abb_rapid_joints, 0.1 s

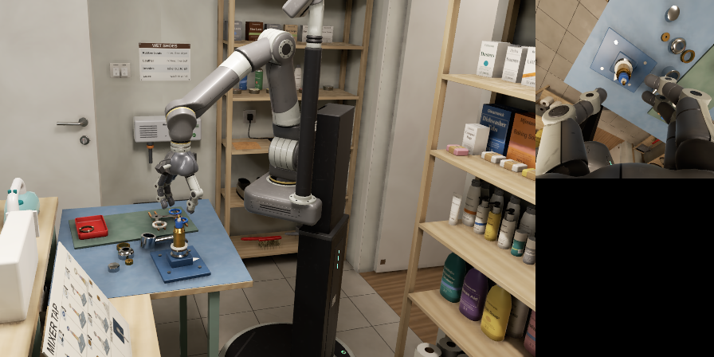R joints -84 10 -23 117 -14 63 54, 265 390 218, 2 -1 -100, 98 -21 2, 60, tips 0 -43 175, 30 40 178, 0 40 178, -30 122 159. Torso joints 774. Base. Camera -563 1661 834, 37 -87 -33, -91 -40 5
MoveAbsJ [-83.8,9.7,-22.7,117.2,-13.7,63.0,54.3], vmax, fine, tool0;
g_MoveTo 59.9;
Set_thumb [0.0,-42.8,175.3];
Set_index [30.3,40.3,177.7];
Set_middle [0.0,40.4,177.9];
Set_ring [-30.3,122.2,159.2];
Set_torso [773.8];
Set_base [0.0,0.0,0.0];

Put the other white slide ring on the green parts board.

MoveAbsJ [-83.6,9.7,-22.7,117.3,-13.3,62.9,53.8], vmax, fine, tool0;
g_MoveTo 60.2;
Set_thumb [0.0,-42.6,175.3];
Set_index [30.3,40.5,177.7];
Set_middle [0.0,41.1,177.9];
Set_ring [-30.3,125.5,156.0];
Set_base [-0.1,0.1,0.0];
